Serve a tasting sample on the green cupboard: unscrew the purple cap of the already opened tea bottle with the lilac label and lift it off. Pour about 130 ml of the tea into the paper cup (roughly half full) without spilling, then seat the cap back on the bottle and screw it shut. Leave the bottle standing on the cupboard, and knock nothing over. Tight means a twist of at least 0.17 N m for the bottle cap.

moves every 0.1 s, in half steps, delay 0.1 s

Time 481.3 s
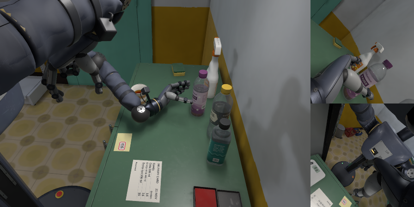C540 R456569345500600504402501479070t515505625i524589626m506589625r490540566l479539559e447525282 L529630425600497497498507400096t515512623i521394624m504394625r488394622l472396602e432611456

L452458500e483482534
L462462499e490482526
L470470499
L481482501
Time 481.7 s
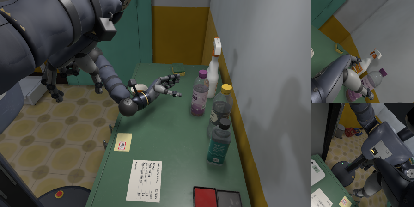C540 R456569345500600504402501479070t515505625i524589626m506589625r490540566l479539559e447525282 L520622425600497497498507400096t515512623i521394624m504394625r488394622l472396602e429608463

L493492501
hold
hold
hold
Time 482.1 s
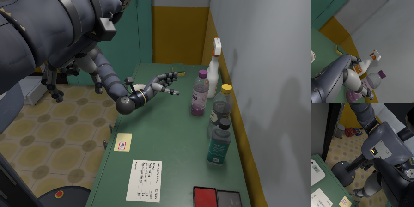C540 R456569345500600504402501479070t515505625i524589626m506589625r490540566l479539559e447525282 L519621426600496497498507400096t515512623i521394624m504394625r488394622l472396602e429608463

hold
hold
hold
hold
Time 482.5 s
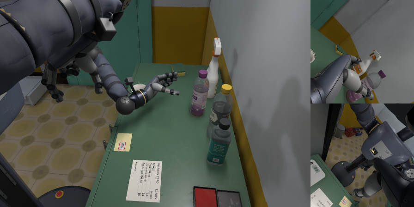C540 R456569345500600504402501479070t515505625i524589626m506589625r490540566l479539559e447525282 L519621425600496497498507400096t515512623i521394624m504394625r488394622l472396602e429608463

hold
hold
hold
hold
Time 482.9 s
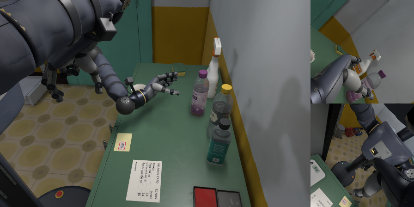C540 R456569345500600504402501479070t515505625i524589626m506589625r490540566l479539559e447525282 L519621425600496497498507400096t515512623i521394624m504394625r488394622l472396602e429608463

hold
hold
hold
hold
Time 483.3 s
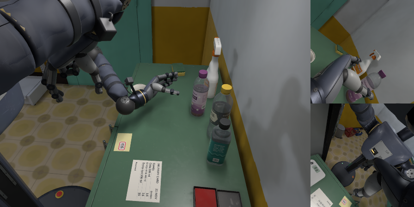C540 R456569345500600504402501479070t515505625i524589626m506589625r490540566l479539559e447525282 L519621425600496497498507400096t515512623i521394624m504394625r488394622l472396602e429608463

done
